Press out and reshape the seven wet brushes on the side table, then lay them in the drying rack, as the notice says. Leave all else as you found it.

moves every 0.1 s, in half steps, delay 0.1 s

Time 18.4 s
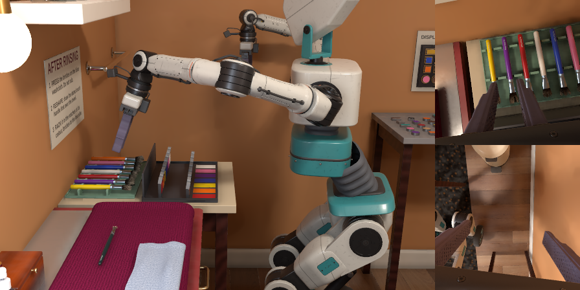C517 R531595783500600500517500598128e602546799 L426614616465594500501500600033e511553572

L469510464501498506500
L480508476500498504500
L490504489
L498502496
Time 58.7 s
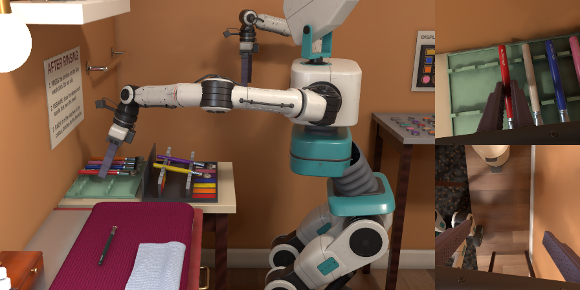C517 R531595783500600500517500598128e602546799 L413637630461592500501500600013e500566587

L510420462499496503500
L516440437496494506500
L521464414498492510500
L524480402498490510500
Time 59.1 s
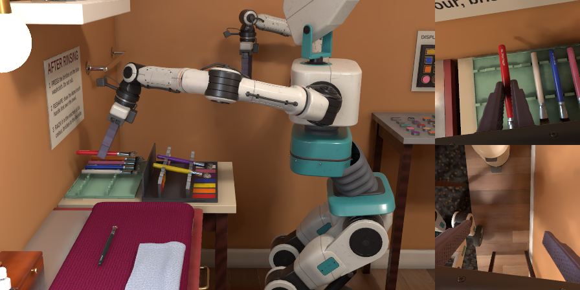C517 R531595783500600500517500598128e602546799 L415620621458591498498501600013e505559579

L525486397496490511500
L525488397496490511500e554498427
L527488396496490511500
L527488396496490511500
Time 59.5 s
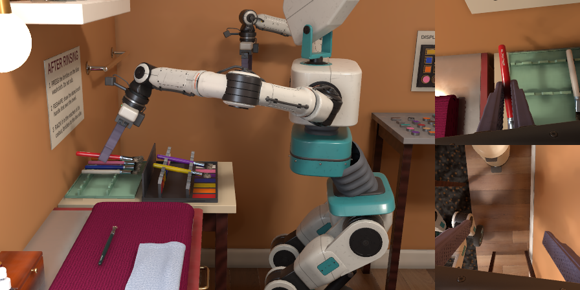C517 R531595783500600500517500598128e602546799 L421616599450586493490502599013e516558561

L525490397496488511500
L525490397496488511500
L525488397496490511500
L525486397496490511500
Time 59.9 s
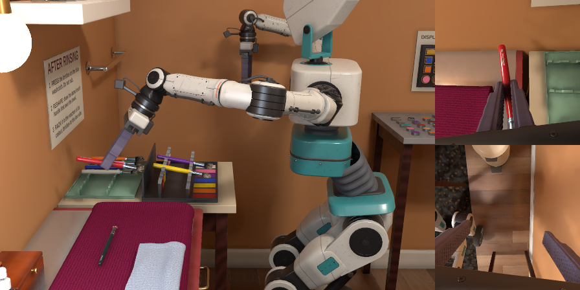C517 R531595783500600500517500598128e602546799 L427613576443581486482504598013e530563547

L525486397496490511500
L527488396497490512500
L527488396497490512500
L525488397496488511500
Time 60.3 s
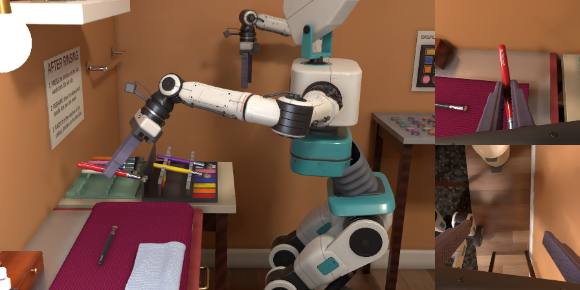C517 R531595783500600500517500598128e602546799 L433610552437576480474503597013e544570538

L525488397496488511500
L525486397495490513500
L527486396495490513500
L527488396496490511500
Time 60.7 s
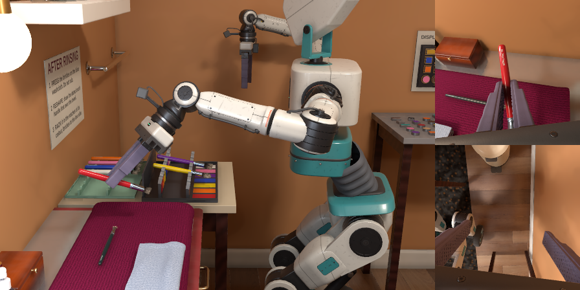C517 R531595783500600500517500598128e602546799 L439607529433569473466503594013e556578534

L527488396496490511500e534530497
L527486396497488512500e532532498
L527486396497488512500e529528499
L528488397496490511500
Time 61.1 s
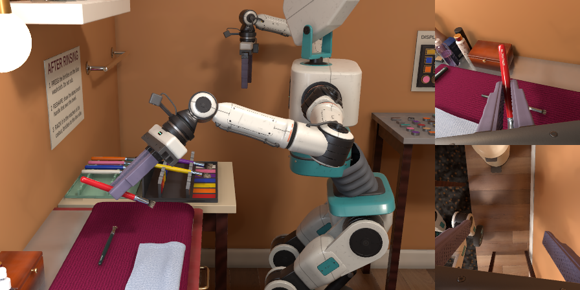C517 R531595783500600500517500598128e602547799 L445604506429562467459502591013e565584533

L526490407496490511500
L523494420496490511500
L517510438497492508500
L511530459497496504500
